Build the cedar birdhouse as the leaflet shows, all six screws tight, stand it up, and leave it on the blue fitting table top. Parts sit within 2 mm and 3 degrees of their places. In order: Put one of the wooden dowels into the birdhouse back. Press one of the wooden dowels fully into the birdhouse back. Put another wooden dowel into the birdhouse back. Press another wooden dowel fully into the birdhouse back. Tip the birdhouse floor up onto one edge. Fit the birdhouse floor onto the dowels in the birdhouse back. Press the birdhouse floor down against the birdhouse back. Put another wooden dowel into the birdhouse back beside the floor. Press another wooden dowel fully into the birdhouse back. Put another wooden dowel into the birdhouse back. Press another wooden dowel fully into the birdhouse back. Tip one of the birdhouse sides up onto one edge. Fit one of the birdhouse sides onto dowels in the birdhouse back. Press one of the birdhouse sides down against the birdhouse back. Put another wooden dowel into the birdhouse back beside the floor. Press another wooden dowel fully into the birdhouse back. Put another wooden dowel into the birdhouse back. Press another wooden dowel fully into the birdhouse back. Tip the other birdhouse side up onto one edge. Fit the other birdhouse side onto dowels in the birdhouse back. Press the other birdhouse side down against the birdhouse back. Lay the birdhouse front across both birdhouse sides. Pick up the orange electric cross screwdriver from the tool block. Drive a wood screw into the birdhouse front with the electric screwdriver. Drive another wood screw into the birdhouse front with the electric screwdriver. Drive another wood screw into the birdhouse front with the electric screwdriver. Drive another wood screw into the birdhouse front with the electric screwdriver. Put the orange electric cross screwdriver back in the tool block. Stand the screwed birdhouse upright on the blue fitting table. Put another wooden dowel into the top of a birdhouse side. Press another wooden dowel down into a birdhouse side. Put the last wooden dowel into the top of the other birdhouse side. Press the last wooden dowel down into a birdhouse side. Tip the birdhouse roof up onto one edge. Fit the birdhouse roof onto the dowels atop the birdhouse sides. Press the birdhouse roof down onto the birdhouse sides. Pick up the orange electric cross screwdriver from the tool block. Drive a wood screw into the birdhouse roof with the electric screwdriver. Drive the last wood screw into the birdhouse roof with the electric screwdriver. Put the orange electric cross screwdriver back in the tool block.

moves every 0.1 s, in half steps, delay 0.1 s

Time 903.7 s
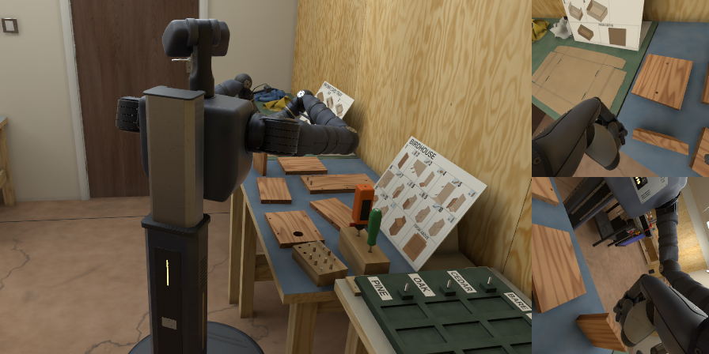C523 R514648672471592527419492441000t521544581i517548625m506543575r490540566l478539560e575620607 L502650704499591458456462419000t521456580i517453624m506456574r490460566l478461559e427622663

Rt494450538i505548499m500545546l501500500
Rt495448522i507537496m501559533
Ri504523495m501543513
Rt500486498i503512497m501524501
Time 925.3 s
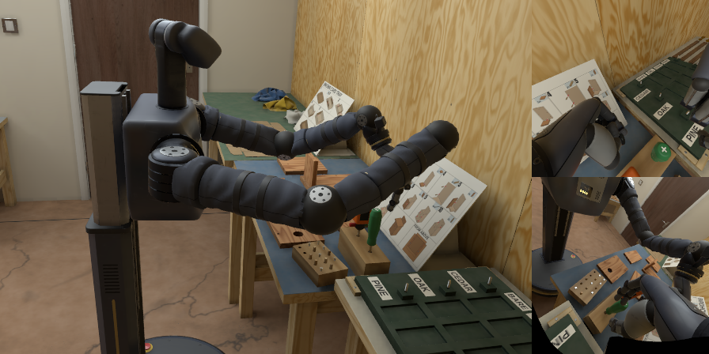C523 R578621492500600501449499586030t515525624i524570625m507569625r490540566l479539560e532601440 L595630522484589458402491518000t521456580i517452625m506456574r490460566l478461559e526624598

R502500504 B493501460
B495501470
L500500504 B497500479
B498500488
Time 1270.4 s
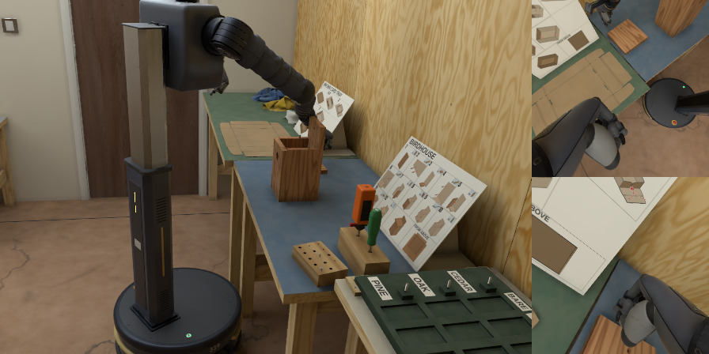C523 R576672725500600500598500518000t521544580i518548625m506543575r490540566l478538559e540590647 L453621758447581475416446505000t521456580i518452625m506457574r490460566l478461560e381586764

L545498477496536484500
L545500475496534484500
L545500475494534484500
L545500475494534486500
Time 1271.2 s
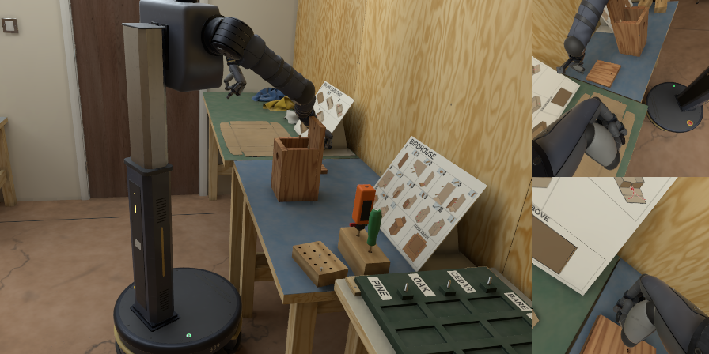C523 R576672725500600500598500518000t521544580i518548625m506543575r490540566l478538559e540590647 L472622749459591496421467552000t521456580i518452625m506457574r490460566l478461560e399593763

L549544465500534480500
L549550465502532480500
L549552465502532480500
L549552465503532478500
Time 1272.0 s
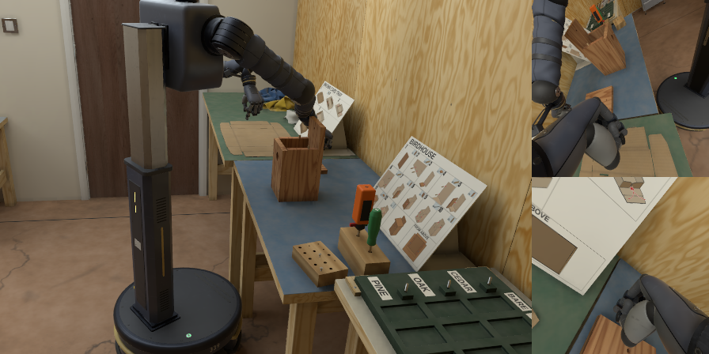C523 R576672725500600500598500518000t521544580i518548625m506543575r490540566l478538559e540590647 L495642735489599510449485585000t521456580i518452625m506457574r490460566l478461560e413603755

L549554465502532480500
L549554467502534480500
L551552467503534478500
L551552467501532478500
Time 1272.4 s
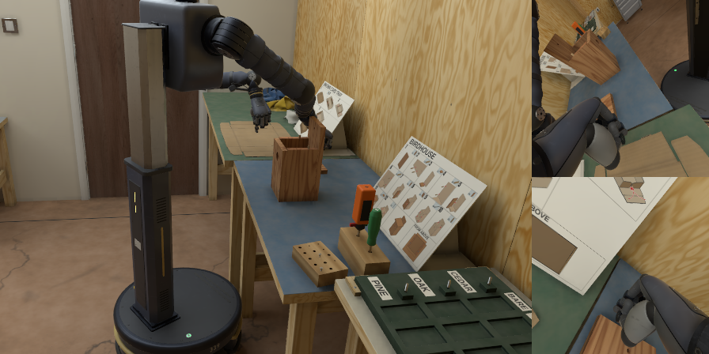C523 R576672725500600500598500518000t521544580i518548625m506543575r490540566l478538559e540590647 L506654728506599513469490595000t521456580i518452625m506457574r490460566l478461560e421607750

L549552465501532478500
L547552467502532480500
L547552469502532480500
L541544473502528482500
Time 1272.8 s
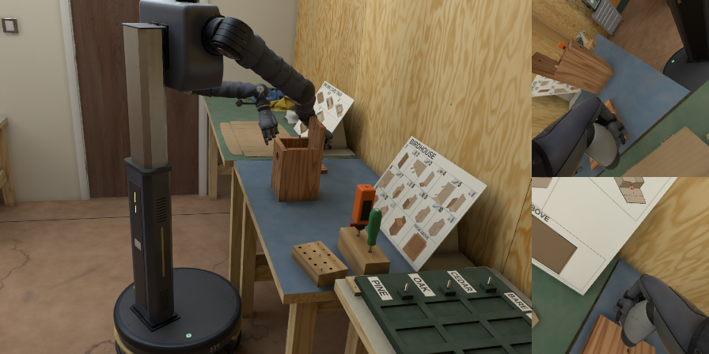C523 R576672725500600500598500518000t521544580i518548625m506543575r490540566l478538559e540590647 L517665721524597510491492599000t521456580i518452625m506457574r490460566l478461560e429609743

L531534479502522486500
L518518488500512492500
L506506496500504496500
hold
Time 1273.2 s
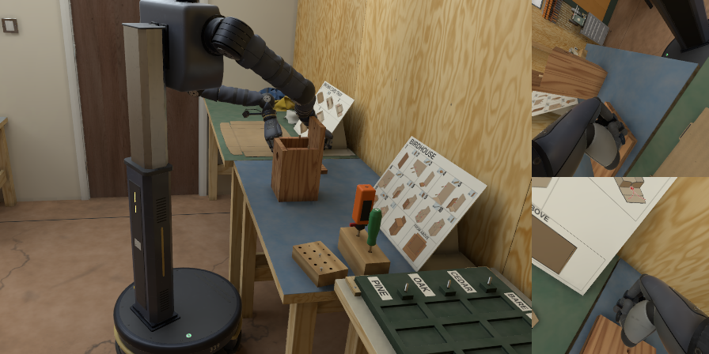C523 R576672725500600500598500518000t521544580i518548625m506543575r490540566l478538559e540590647 L525672716534594507506491599000t521456580i518452625m506457574r490460566l478461560e436610738

L498500500
hold
hold
hold
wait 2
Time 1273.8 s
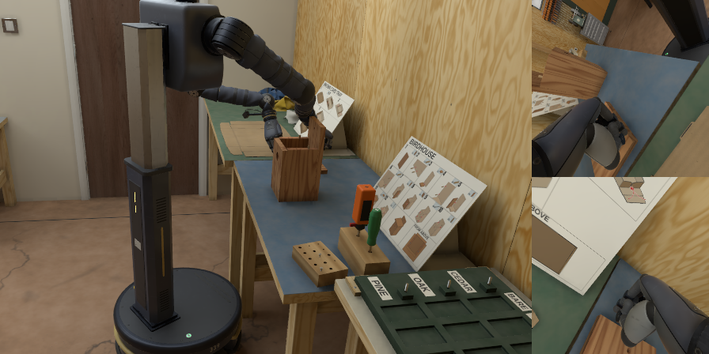C523 R576672725500600500598500518000t521544580i518548625m506543575r490540566l478538559e540590647 L525672716535593507506490599000t521456580i518452625m506457574r490460566l478461560e436610738

L500500502
hold
hold
L500500500
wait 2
R498514500 L502512496
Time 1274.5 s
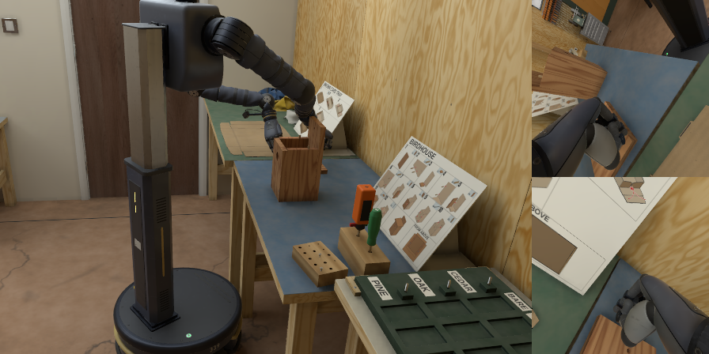C523 R576672725500600500598500518000t521544580i518548625m506543575r490540566l478538559e540590647 L525672717535593507506490599000t521456580i518452625m506457574r490460566l478461560e436610738

R498532500502498500500 L504526494
R498540498 L504536494498500498500
R500536498 L504534496
R494526498 L506524498
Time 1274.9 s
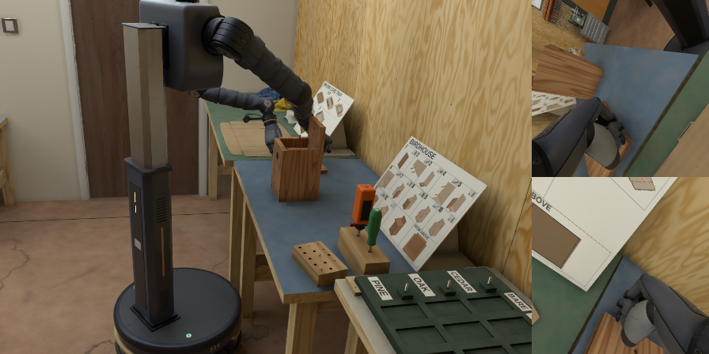C523 R576678724500600501598500519000t521544580i518548625m506543575r490540566l478538559e538592648 L526678716536593506506491599000t521456580i518452625m506457574r490460566l478461560e438610736

R488512500 L510512500
R488502498 L512504502
R488500498 L512500500
R492498496i500499500 L510494500
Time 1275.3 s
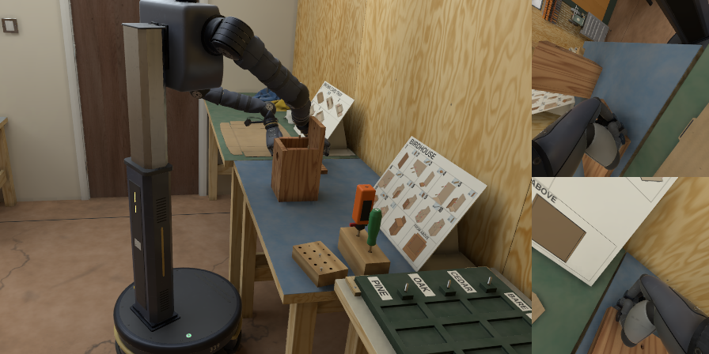C523 R574681724501600501598499519000t521544580i517550625m506543575r490540566l478538559e536594649 L528681716536593506506491599000t521456580i518452625m506457574r490460566l478461560e440610734

R494492498i500497499 L508490500i499500500
R496478496i500495498e520486486 L506474498
R496460492i500494498 L504456494
R496450486i501493498 L506446488
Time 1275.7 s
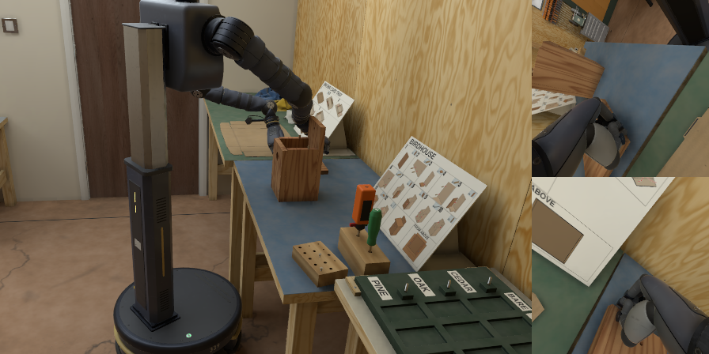C523 R574677723501600501598499518000t521544580i516552626m506543575r490540566l478538559e538593647 L528677715535593506507491599000t521456580i517452625m506457574r490460566l478461560e441610735

R496448484i501492498 L506444484
R498448480 L508444480
R499448476i501491497 L509444476
R499452470i501492497 L509448470
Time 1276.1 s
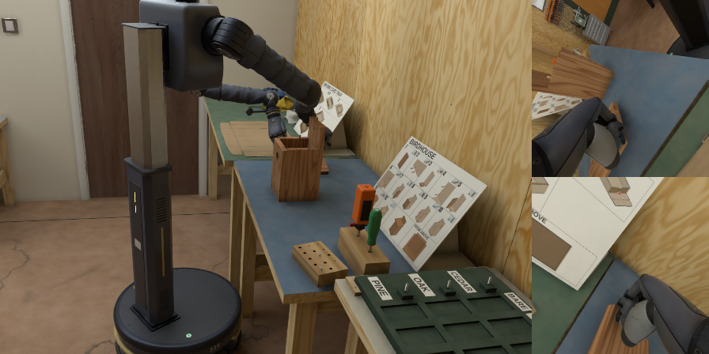C523 R574666719501600501598499518000t521544580i516552626m506543575r490540566l478538559e545589640 L529666711536593506507491599000t521456580i517452625m506457574r490460566l478461560e439609737

R501454466i501491497e531472461 L511450466
R503458462e527474459 L511454462
R503460460i502487496 L511456460
R503466456 L511460456i500501500
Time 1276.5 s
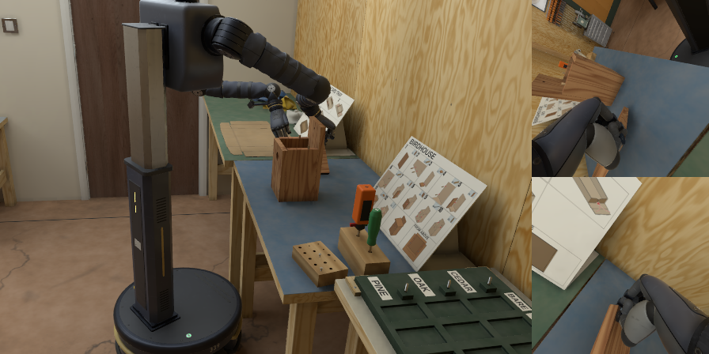C523 R576657712501600501598499518000t521544580i516552626m506543575r490540566l478538559e551584631 L530657704536593506507491599000t521456580i517452625m506457574r490460566l478461560e441608737

R503468452 L513464454
R501474450 L515468450
R501478448 L515472448
R501484446 L515476446i500501500
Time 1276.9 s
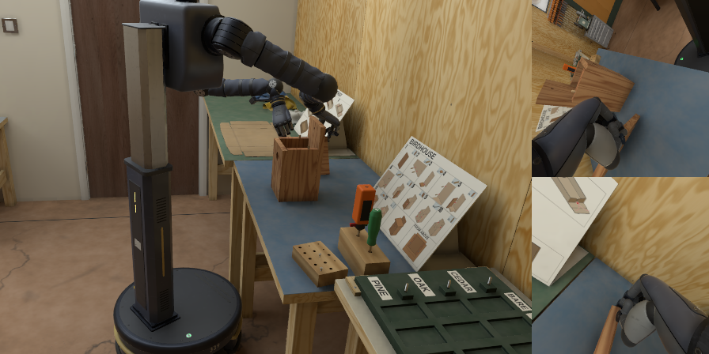C523 R578650702501600501598499518000t521544580i517549625m506543575r490540566l478538559e555580620 L532650694535593506507491599000t521456580i517452624m506457574r490460566l478461560e444608735

R501488444 L515482446
R501492448e507482452 L513486448
R501496452 L513492454i499500500
R499500462 L511494464
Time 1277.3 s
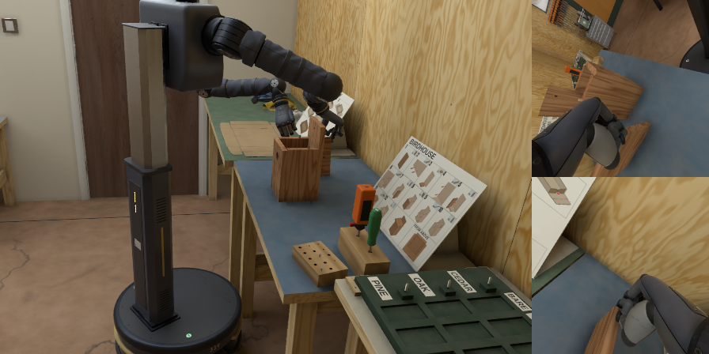C523 R580647691501600501598499518000t521544580i517549625m506543575r490540566l478538559e556577609 L534647683535593506507491599000t521456580i518453624m506457574r490460566l478461560e448608730

R497502474 L509496476
R492502486 L506498486
L506498496
hold
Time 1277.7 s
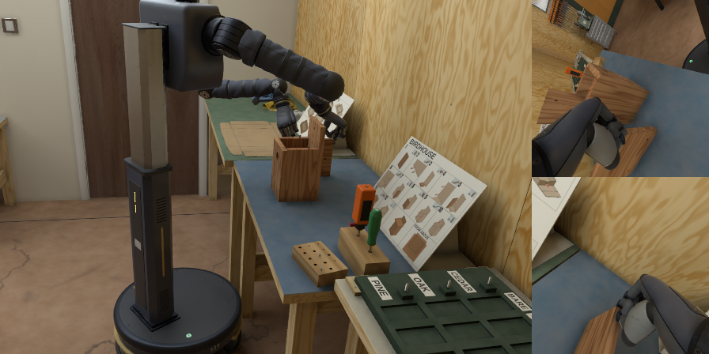C523 R581647686501600501598499518000t521544580i517549625m506543575r490540566l478538559e557575603 L535647678535593506507491599000t521456580i517452624m506457574r490460566l478461560e450608727

Ri502490496
Li499500500
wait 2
R492502498 L506498500502500498500i499500500
R492502496502498502500 L506498498504500498500e512490506
R492504496504498502500 L508498496504500500500e514486510
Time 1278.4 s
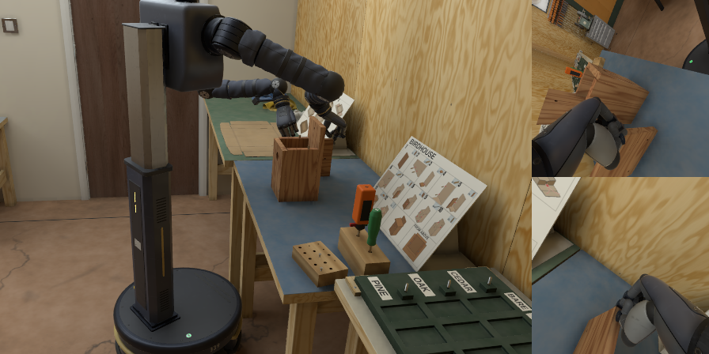C523 R581647686501600501598499518000t521544580i518548625m506543575r490540566l478538559e557575603 L535647678535593506507491599000t521456580i517452625m506457574r490460566l478461560e450608727

R492504494504500502500 L508498498504498500500e514486510
hold
Ri501492496 L506498502
R490502502
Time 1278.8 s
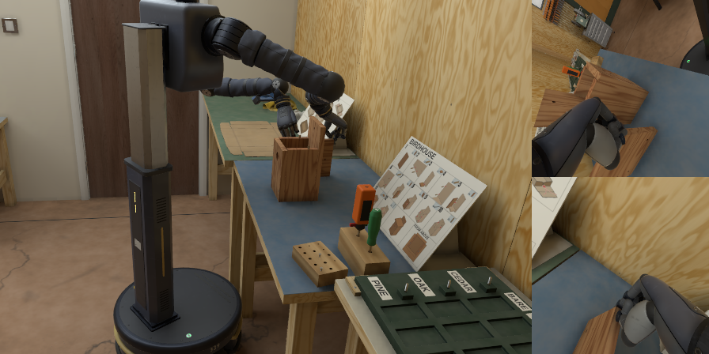C523 R581647685501600503598499518000t521544580i518548625m506543575r490540566l478538559e557575601 L535647677534594508507489599000t521456580i517452625m506457574r490460566l478461560e452606729

hold
Ri501493497
R494502502 L502498502
R498502502i500494497 L498498500
R504496504 L494494500
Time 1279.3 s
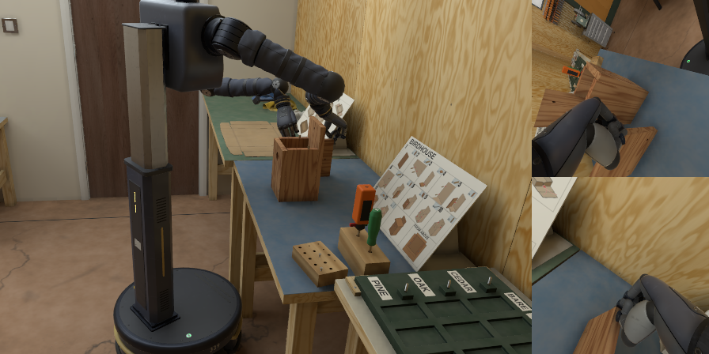C523 R581647685501600503598499518000t521544580i517548624m506543575r490540566l478538559e557575601 L535647677534594508507489599000t521456580i517452625m506457574r490460566l478461560e452606729

R508490504i500495498 L490488500500500498500
R508474502i500499499 L490474500
R506460500i499502500 L492462500
R504456500i499504502 L496456500i500501500
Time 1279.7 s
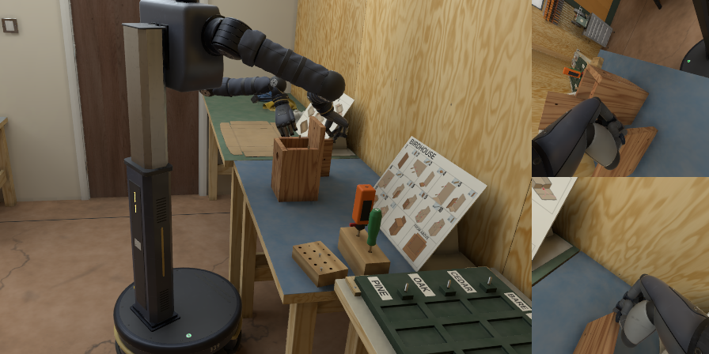C523 R583645686500600503598499518000t521543580i518543623m506543575r490540566l478538559e557574601 L533644677535593508507488599000t521456580i517452625m506457574r490460566l478461560e451606730

R500464500i499505502 L498462500
R500478500i500502501 L500478500
Ri500501500 Li500499500
hold
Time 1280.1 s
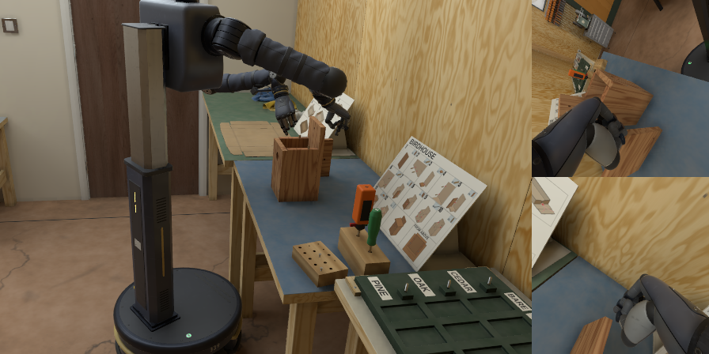C523 R583638686500600503598499518000t521544580i517548625m506543575r490540566l478538559e558572600 L532637677535593508507489599000t521456580i517453624m506457574r490460566l478461560e452604731

hold
Ri500499500 Li500501500
Li500502500
Ri500499500 Li500501500
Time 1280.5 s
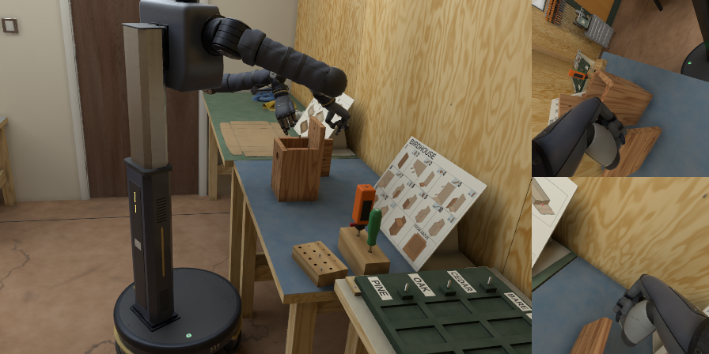C523 R583638686500600503598499518000t521544580i517548624m506543575r490540566l478538559e558572600 L533637677535593508507489599000t521456580i517452624m506457574r490460566l478461560e452604731

Ri500501500 Li500499500
hold
hold
R500486500e504488500 L500486500
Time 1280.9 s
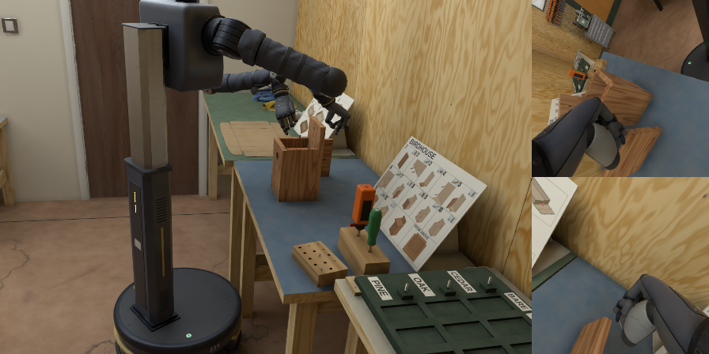C523 R583638686500600503598499518000t521544580i518546624m506543575r490540566l478538559e558572600 L533637677535593508507489599000t521456580i518454624m506457574r490460566l478461560e452604731

R500474500i500502501 L500472500i500498501
R500468500 L500458498
R500474498 L500452498
R500482500i499501500 L500454500
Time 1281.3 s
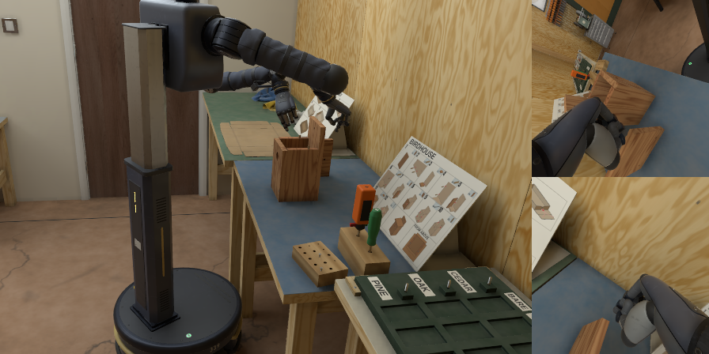C523 R583634686500600503598499518000t521544580i518547624m506543575r490540566l478538559e558569600 L533632677535593508507488599000t521456580i518453624m506457574r490460566l478461560e454603732

L500464500
L500482500
R500500500
hold
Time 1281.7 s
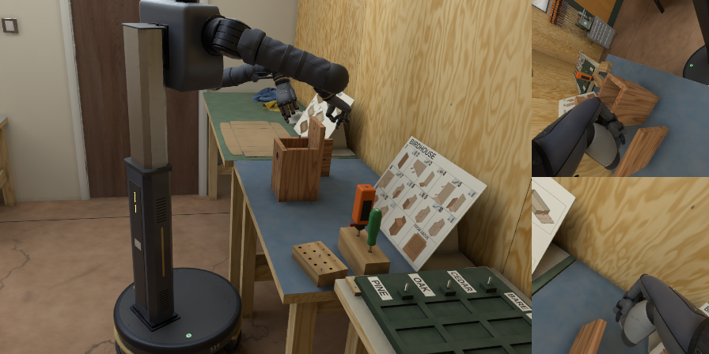C523 R583631686500600503598499518000t521544580i518546624m506543575r490540566l478538559e559568599 L533624676535593508507489599000t521456580i518452625m506457574r490460566l478461560e456600733

hold
B499500497
B498500490
B495500478
R500500496 B493500466
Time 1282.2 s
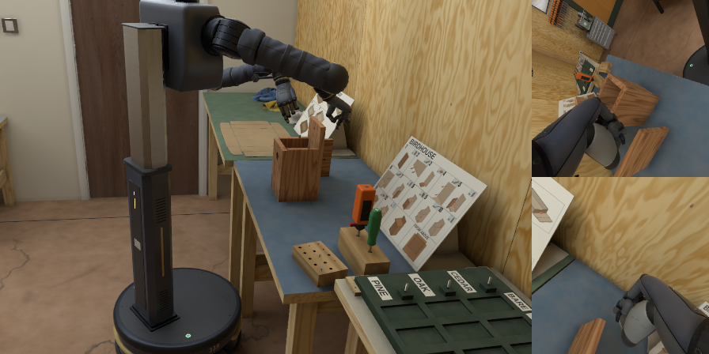C523 R583631684500600503599499517000t521544580i518546624m506543575r490540566l478538559e558568598 L533624675535593508508489599000t521456580i518452625m506457574r490460566l478461560e457600732

B490500455
R498498494 B488501445
R498498496 L498498496 B486501436
B485501430
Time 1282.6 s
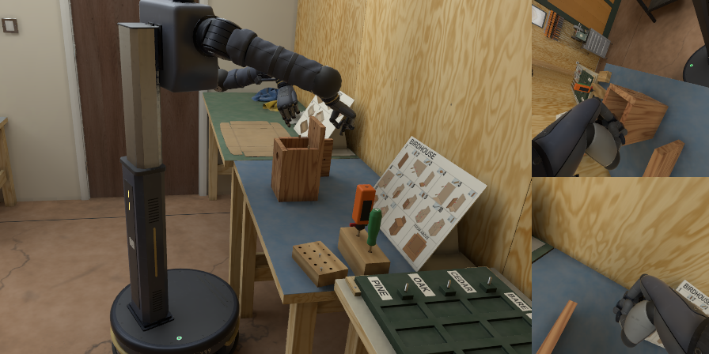C523 R584632662500600503600499505000t521544580i518546624m506543575r490540566l478538559e548568580 L533624660536593503520489597000t521456580i518452625m506457574r490460566l478461560e464600726

B483501426
B482501422
B482501420
R498498498 B482501420
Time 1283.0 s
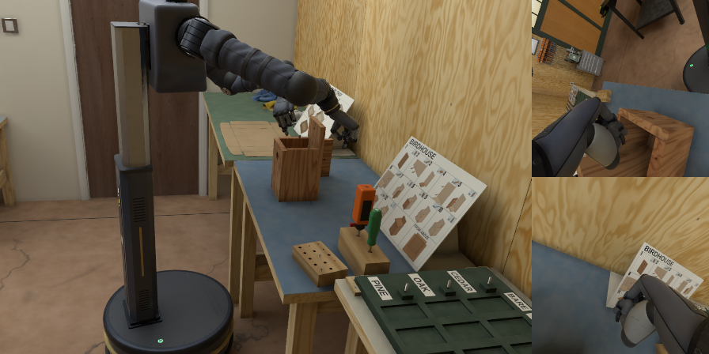C523 R579632624501600503599499483000t521544580i518546624m506543575r490540566l478538559e526568551 L528624633536593496540489591000t521456580i518452625m506457574r490460566l478461560e476600712

L500500500 B483501421
B484501425
B485501430
R500500504 B486501438
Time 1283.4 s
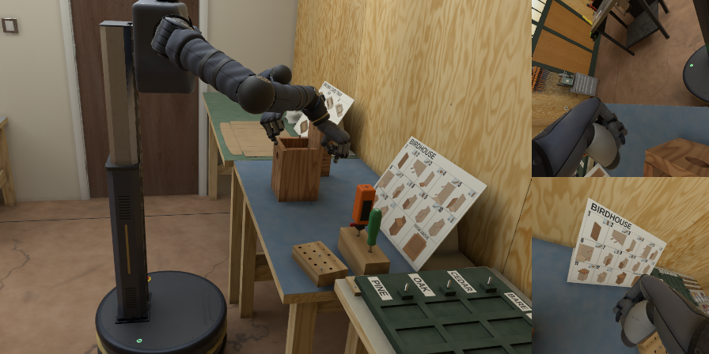C523 R564631585502600503592499461000t521544580i518546624m506543575r490540566l478538559e496568527 L517624606534593488560488579000t521456580i518452625m506457574r490460566l478461560e485600696

R500500504 B488501446
B490501456
R502500504 L502500504 B492501467
B495500479
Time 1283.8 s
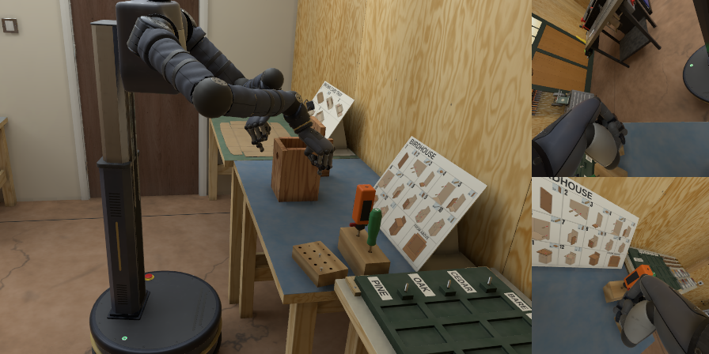C523 R549631561502600503584499446000t521544580i518546624m506543575r490540566l478538559e472568515 L506624589532593482572488568000t521456580i518452625m506457574r490460566l478461560e488600683

L502500504 B498500490
R504500504 L502500504
hold
hold
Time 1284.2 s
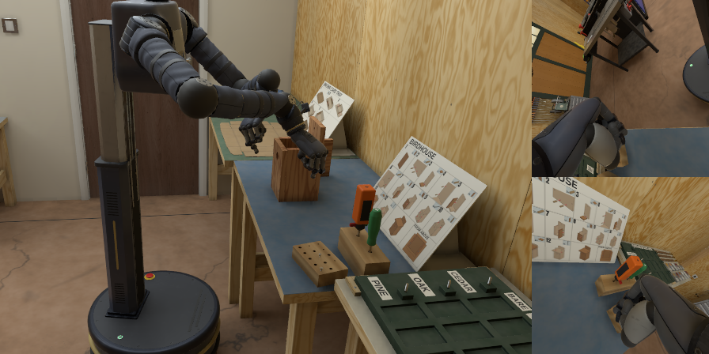C523 R544631556502600502582499443000t521544580i518546624m506543575r490540566l478538559e466568513 L503624586531593481575488565000t521456580i518452625m506457574r490460566l478461560e489600680

hold
hold
Lt500500501i499498500
Lt499501513i499486503m500500508
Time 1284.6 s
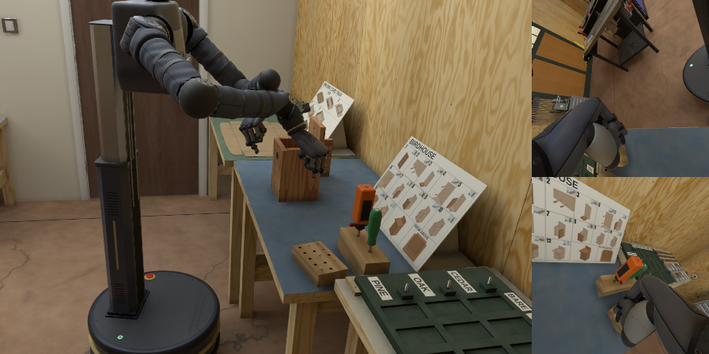C523 R545631556502600502582499443000t521544580i518546624m506543575r490540566l478538559e466568513 L503624586531593481575489565000t521456580i518452625m506457574r490460566l478461560e489600680

Lt497514535i500470505m499493528
Lt495541542i503455502m499467545l501500500
Lt495553528i505458498m500443540
Lt497540510i506470496
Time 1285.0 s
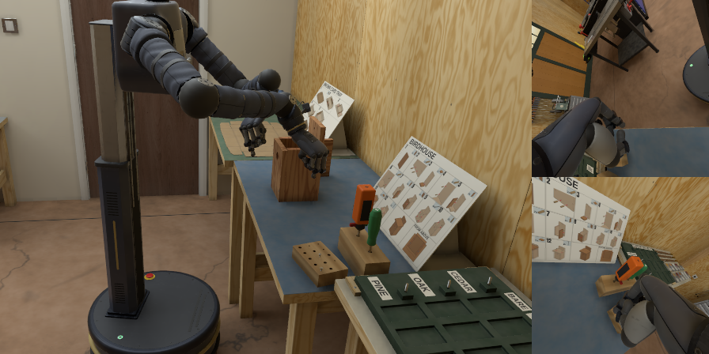C523 R545631556502600502582499443000t521544580i518546624m506543575r490540566l478538559e466568513 L503624586531593481575489565016t518469614i517427629m505449604r490460566l478461560e489600680

Lt499521499i504481496m502467505
Lt500508498m501486500
Lt500504499
hold
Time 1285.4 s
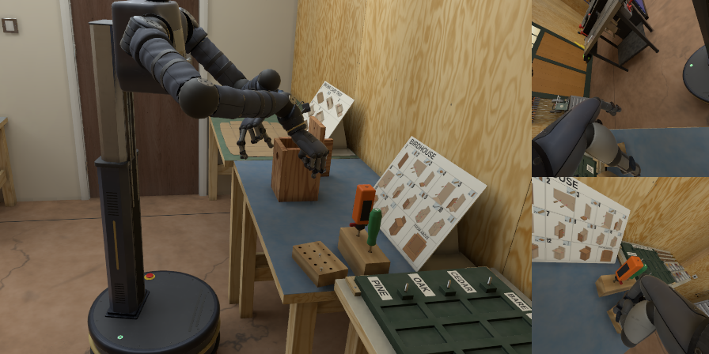C523 R545631556502600502582499443000t521544580i518546624m506543575r490540566l478538559e466568513 L503624586531593481575489565096t515510624i523397625m506396626r490460566l478461560e489600680

L504492508500498500500t500488501i500507500m500508500
L513478522500492502500t500483502i500512501m500512500
L523462541500486506500i500512500m500512500
L533448557500482508500t500489500i501511500m500512500
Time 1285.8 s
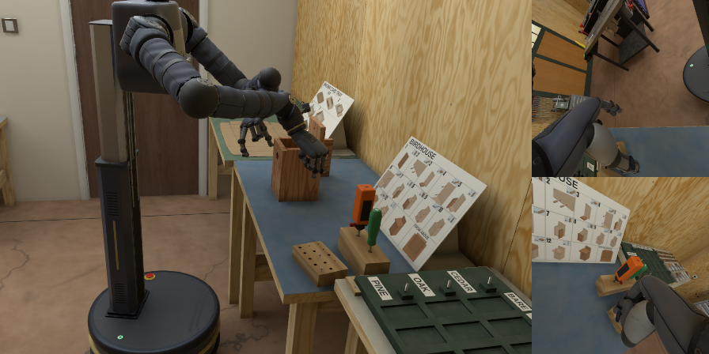C523 R545631556502600502582499443000t521544580i518546624m506543575r490540566l478538559e466568513 L504622588531593482574489567085t515502625i523403626m506401625r490460566l478461560e490600682

L540438567500478508500t500490500i501511500m500512500
L542432569500476508500t500489500i500511500m500512500
L544438573502476508500t500490500i500511500m500512500e523470553
L546450577502476510500t500491500i500512500m500512500e522462567
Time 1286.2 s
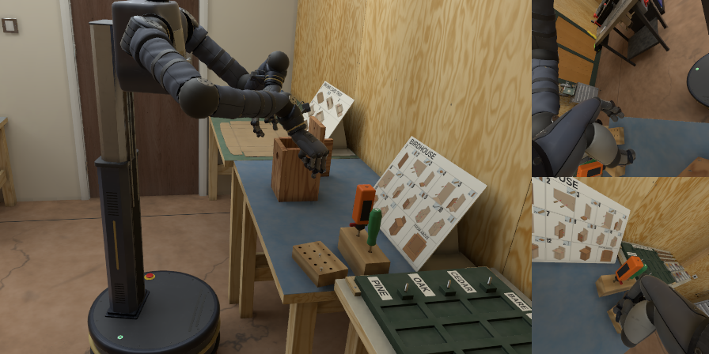C523 R545631556502600502582499443000t521544580i518546624m506543575r490540566l478538559e466568513 L512610601528595485563493577057t515488625i524417626m506416625r490460566l478461560e493596691

L550466581500472510500t500491500i500505500m500510500e512472570
L552480585500470510500t500498500i500505500m500505500
L554494589502470512500t500497500m500503500
L556498591502470512500t500495499i500506499m500503499r500500499l501500499
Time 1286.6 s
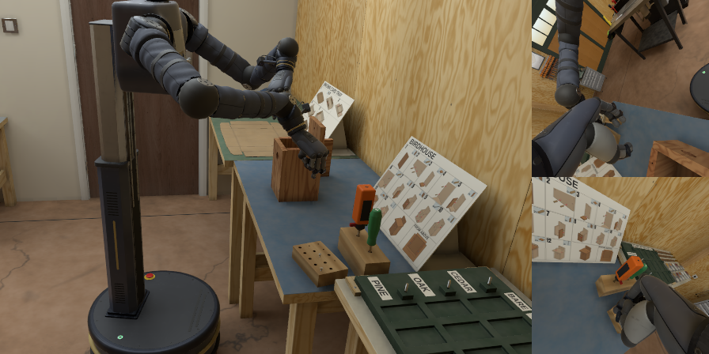C523 R545632556502600502582499443000t521544580i518546624m506543575r490540566l478538559e466569513 L522602619523597491547497588036t515479625i524427626m506428625r490460566l478461560e495591705

L556500591500470512500t500498500i500501500m500501500l501500500
L554500593500470510500t500499500
L554500593502470510500
L556502593502470510500
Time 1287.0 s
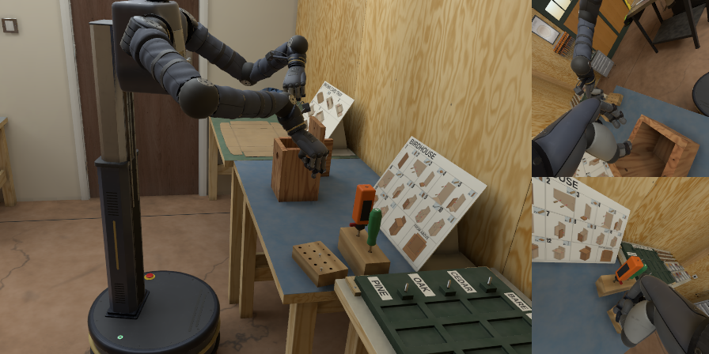C523 R545631556502600502582499443000t521544580i518546624m506543575r490540566l478538559e466569513 L533602638516599495526501596031t515476625i524430626m506430625r490460566l479461559e492590718

L556502591502470512500
L556500591500468512500
L556500591500468510500
L554502589502470510500
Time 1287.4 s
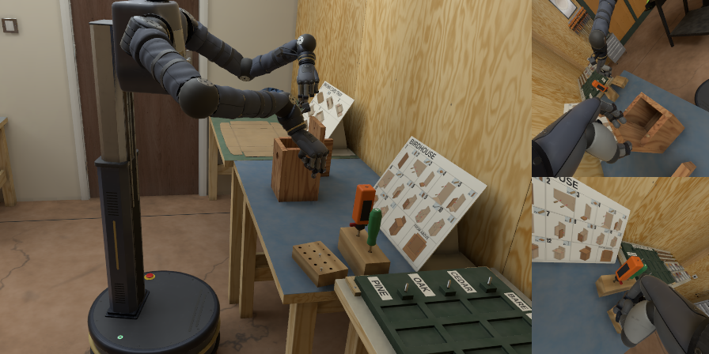C523 R545631556502600502582499443000t521544580i518546624m506543575r490540566l478538559e466569513 L545602658508600498504502600032t515477625i524430626m506430625r490460566l479461560e489587727

L548514581502474510500
L539534565502478506500
L527560547500484504500e484520502
L515584526500492502500e480534494
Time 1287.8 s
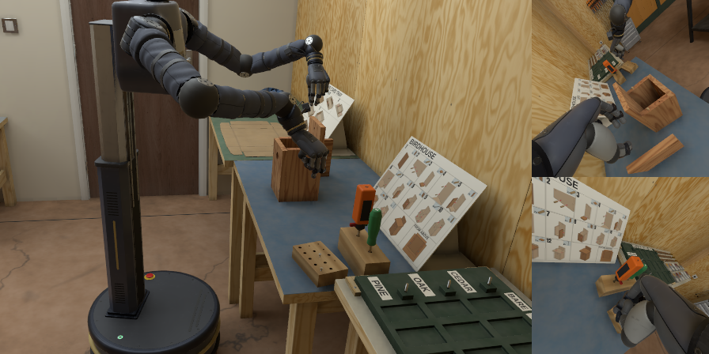C523 R545631556502600502582499443000t521544580i518546624m506543575r490540566l478538559e466569513 L555605675502600500484501599032t515477625i524430626m506430625r490460566l479461560e487585732

L508600512502496502500
L506604508502496500500
L504594508
L502576506500498500500
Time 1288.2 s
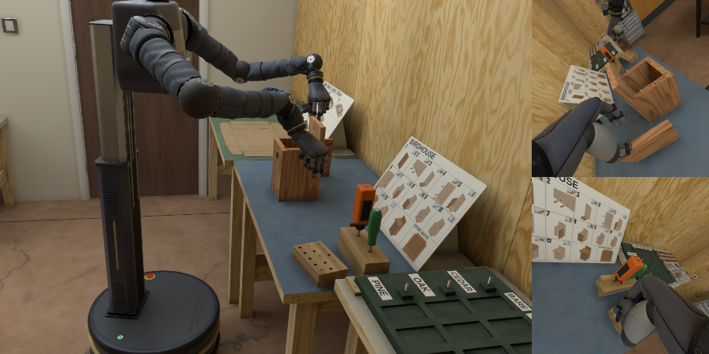C523 R545631556502600502582499443000t521544580i518546624m506543575r490540566l478538559e466569513 L558625680500600500479500598032t515477625i524430626m506430625r490460566l479461560e483592730

L502550504
L500524502
hold
hold
